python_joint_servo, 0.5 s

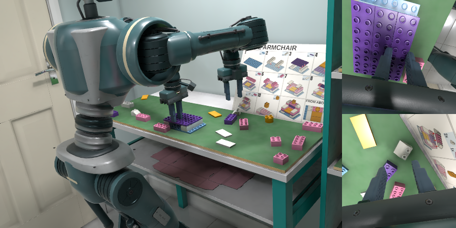R joints 90 25 -105 77 -87 76 -14, 535 -127 100, 0 -1 -100, 91 -41 0, 44. L joints 94 10 -116 112 -96 65 12, 320 -1 61, 1 1 -100, -100 1 -1, 24. Torso joints 408. Base. Camera -535 -880 531, 64 68 -35, 69 -71 -12
right.servo_j([1.576, 0.434, -1.827, 1.346, -1.511, 1.332, -0.245])
right.gripper.move(0.044)
left.servo_j([1.649, 0.175, -2.030, 1.962, -1.681, 1.139, 0.215])
left.gripper.move(0.024)
torso.move(0.408)
base.move(0.000, 0.000, 0.000)

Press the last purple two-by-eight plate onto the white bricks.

right.servo_j([1.577, 0.434, -1.827, 1.346, -1.511, 1.332, -0.244])
left.servo_j([1.658, 0.180, -2.022, 1.973, -1.674, 1.146, 0.218])
left.gripper.move(0.013)
